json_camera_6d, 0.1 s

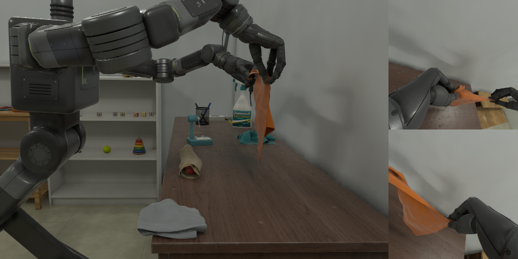R 187 -130 791, 15 95 27, 98 -18 8, 0, tips 14 42 125, 25 50 126, 4 48 126, -13 47 121, -27 49 109. L 181 -173 1006, 3 49 -87, -96 -24 -17, 0, tips 15 -41 124, 17 -53 126, 3 -48 125, -13 -47 122, -27 -49 110. Base. Camera 1108, 1 -98 -18
{"right": {"position": [0.187, -0.130, 0.791], "rotation": [-0.121, -0.251, 0.960, 0.981, -0.181, 0.076], "gripper": 0.000, "thumb": [0.014, 0.042, 0.125], "index": [0.025, 0.050, 0.126], "middle": [0.004, 0.048, 0.126], "ring": [-0.013, 0.047, 0.121], "little": [-0.027, 0.049, 0.109]}, "left": {"position": [0.181, -0.173, 1.006], "rotation": [0.292, -0.836, -0.465, -0.956, -0.242, -0.165], "gripper": 0.000, "thumb": [0.015, -0.041, 0.124], "index": [0.017, -0.053, 0.126], "middle": [0.003, -0.048, 0.125], "ring": [-0.013, -0.047, 0.122], "little": [-0.027, -0.049, 0.110]}, "base": [0.000, 0.000, 0.000]}

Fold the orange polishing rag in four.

{"right": {"position": [0.187, -0.130, 0.791], "rotation": [-0.121, -0.251, 0.960, 0.981, -0.181, 0.076], "gripper": 0.000, "thumb": [0.017, 0.066, 0.116], "index": [0.019, 0.037, 0.120], "middle": [0.005, 0.042, 0.123], "ring": [-0.013, 0.047, 0.121], "little": [-0.027, 0.049, 0.109]}, "left": {"position": [0.181, -0.173, 1.006], "rotation": [0.300, -0.845, -0.443, -0.954, -0.254, -0.161], "gripper": 0.000, "thumb": [0.018, -0.062, 0.115], "index": [0.019, -0.037, 0.120], "middle": [0.004, -0.044, 0.123], "ring": [-0.013, -0.047, 0.122], "little": [-0.027, -0.050, 0.110]}, "base": [0.000, 0.000, 0.000]}
